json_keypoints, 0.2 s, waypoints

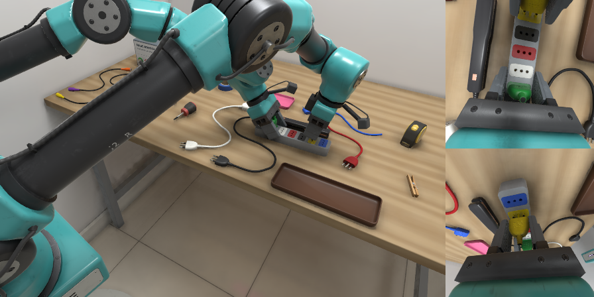R 739 -381 63, -4 20 -98, -98 -20 0, 34. L 717 -279 29, 12 -60 -79, -98 -21 0, 45. Camera 58 -610 553, 60 48 -64, 63 -77 1
{"right": {"points": [744.0, -405.2, 180.4, 765.1, -375.5, 63.0, 712.4, -386.0, 63.1]}, "left": {"points": [702.4, -207.6, 124.2, 685.6, -285.8, 29.0, 748.8, -272.5, 28.9]}}

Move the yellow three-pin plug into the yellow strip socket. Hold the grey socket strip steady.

{"right": {"points": [743.9, -405.1, 170.4, 748.6, -378.8, 53.0, 729.0, -382.7, 53.1]}, "left": {"points": [702.4, -206.9, 121.7, 690.5, -284.7, 27.0, 744.0, -273.4, 26.8]}}
